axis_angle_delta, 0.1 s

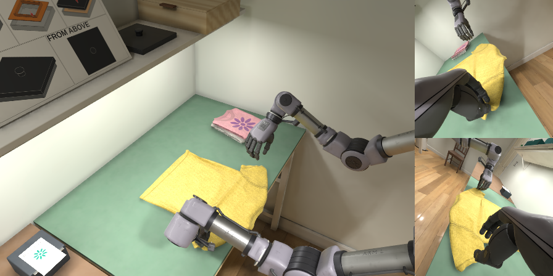R 599 -204 98, 2 7 -100, 31 95 7, 33, tips 15 23 124, 23 71 125, 5 71 125, -13 72 121, -33 72 109. L 601 216 30, 1 -4 -100, -18 98 -4, 2, tips 15 -39 124, 21 -56 125, 5 -55 125, -11 -55 121, -30 -56 109. Base. Camera 262 749 938, 41 -67 -61, -85 -53 1

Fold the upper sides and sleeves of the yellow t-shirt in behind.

right position: 0.0 0.0 0.0; gripper: 3.3; thumb: 0.0 0.0 0.0; index: 0.0 0.0 0.0; middle: 0.0 0.0 0.0; ring: -0.1 0.1 0.0; little: 0.0 0.0 0.0
left position: -0.1 0.1 -0.2; rotation: 0.84 0.37 -0.40 1.2; gripper: 0.9; thumb: 0.0 0.6 0.0; index: 0.0 -0.4 0.0; middle: 0.0 -0.5 0.0; ring: 0.0 -0.5 0.0; little: -0.1 -0.5 0.0
